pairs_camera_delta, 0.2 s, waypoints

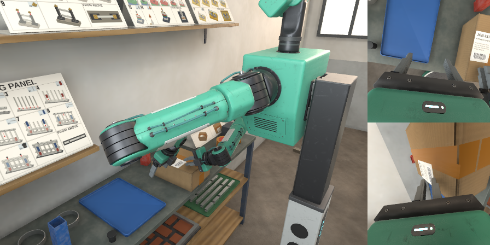R 18 195 1309, -73 21 65, 36 93 10, 14. L -108 203 1133, -36 73 58, 59 -30 75, 80. Base. Camera 1619, 1 -92 -39

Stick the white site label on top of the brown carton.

R: position x=+0 y=-1 z=+1 | L: position x=+0 y=+0 z=+0 rotation rx=-0.1 ry=+0.0 rz=+0.1 | base forward=+0 left=+0 turn_left=+0.0
